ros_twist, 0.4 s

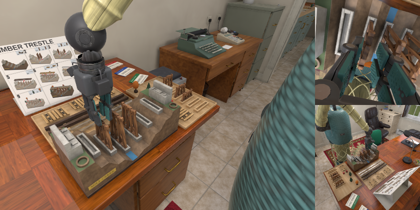R 540 213 185, 0 1 -100, 18 -98 -1, 24. Base. Camera 111 330 525, 64 -50 -58, -59 -81 4

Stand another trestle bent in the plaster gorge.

twist: {linear: {x: 0.087, y: -0.165, z: 0.058}, angular: {x: -0.01, y: -0.02, z: 0.57}}
gripper: {position: 0.024}
cmd_vel: {linear: {x: 0.000, y: 0.000}, angular: {z: 0.000}}
